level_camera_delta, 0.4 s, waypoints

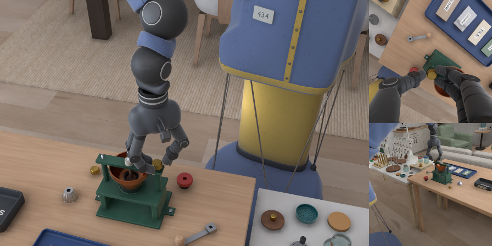R -64 739 695, 1 100 0, -96 1 -28, 20, tips 0 -22 176, 15 21 178, -15 21 178. Camera 925, 0 67 74, 100 0 0

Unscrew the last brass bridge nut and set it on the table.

R500500497501591500501t500499500i500500500m500501500
